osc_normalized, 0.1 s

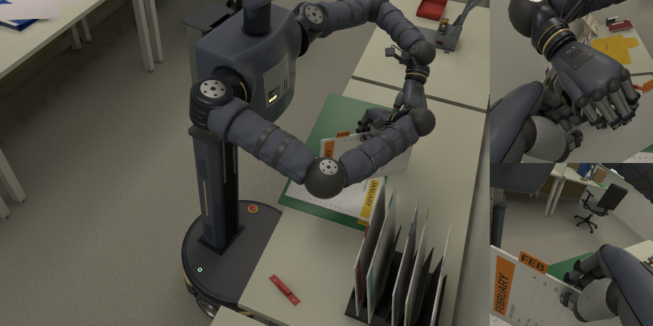R 363 99 1046, -29 -6 -96, -74 64 19, 0, tips 16 41 124, 24 54 125, 3 52 125, -13 52 122, -27 52 109. L 419 167 1069, -18 -40 -90, -60 77 -22, 7, tips 16 -39 123, 20 -62 126, 4 -59 125, -12 -56 121, -27 -55 109. Base. Camera 650 -904 1990, -39 56 -73, 82 58 0

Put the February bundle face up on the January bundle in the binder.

[-0.023, -0.024, 0.002, -0.014, -0.017, 0.036, 1.00, 0.000, 0.000, 0.000, 0.000, 0.000, 0.000, 0.000, 0.000, 0.000, 0.000, 0.000, 0.000, 0.000, 0.000, 0.000, 0.006, 0.059, 0.056, 0.007, 0.013, 0.028, 0.54, 0.000, 0.000, 0.000, 0.000, 0.000, 0.000, 0.000, 0.000, 0.000, 0.000, -0.015, -0.005, 0.000, 0.000, 0.000, 0.000, 0.000, 0.000]
